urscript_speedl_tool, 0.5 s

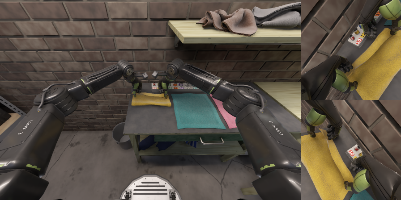R 85 445 505, 6 98 -21, -33 22 92, 40, tips 15 19 124, 21 75 125, 4 75 125, -13 75 122, -28 76 109. L -91 452 512, -8 98 -19, -34 -21 -92, 41, tips 15 -19 125, 21 -75 125, 4 -74 126, -13 -75 122, -27 -77 109. Base. Head 0 45. Camera 1279, 0 71 70, 100 0 0

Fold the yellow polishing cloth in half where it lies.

speedl(in_tool([0.011, -0.034, -0.018, 0.00, 0.00, 0.00]), a=5) # right
rq_move(148) # right
set_thumb([0.000, 0.000, 0.000]) # right
set_index([0.000, 0.000, 0.000]) # right
set_middle([0.000, 0.000, 0.000]) # right
set_ring([0.000, 0.000, 0.000]) # right
set_little([0.000, 0.000, 0.000]) # right
speedl(in_tool([-0.007, -0.012, -0.034, 0.00, 0.00, 0.00]), a=5) # left
rq_move(146) # left
set_thumb([0.000, 0.000, 0.000]) # left
set_index([0.000, 0.002, 0.001]) # left
set_middle([0.000, 0.001, -0.003]) # left
set_ring([0.000, 0.000, 0.000]) # left
set_little([0.000, 0.000, 0.000]) # left
set_base([0.000, 0.000, 0.000])
set_head([0.00, 0.00])
